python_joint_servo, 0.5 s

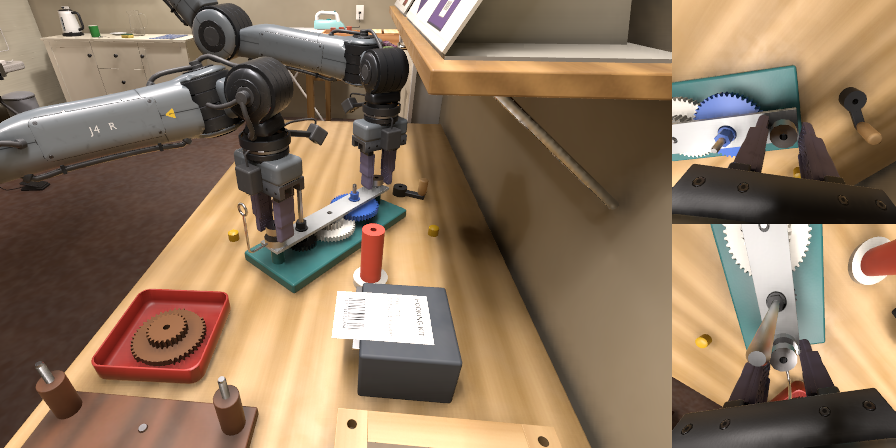R joints 10 7 -40 96 52 -105 113, 417 -103 90, 0 0 -100, 82 -57 0, 37. L joints 35 -4 -9 53 -50 -87 4, 578 109 77, 0 -1 -100, 82 57 0, 37. Torso joints 787. Base. Camera 559 -579 409, -8 84 -54, 100 9 0
right.servo_j([0.180, 0.127, -0.696, 1.683, 0.903, -1.841, 1.970])
right.gripper.move(0.037)
left.servo_j([0.613, -0.062, -0.151, 0.922, -0.878, -1.516, 0.068])
left.gripper.move(0.037)
torso.move(0.787)
base.move(0.000, 0.000, 0.000)

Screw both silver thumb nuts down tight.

right.servo_j([0.107, 0.081, -0.566, 1.723, 0.565, -1.806, 1.308])
right.gripper.move(0.020)
left.servo_j([0.521, -0.102, -0.168, 1.053, -0.385, -1.585, 0.638])
left.gripper.move(0.020)
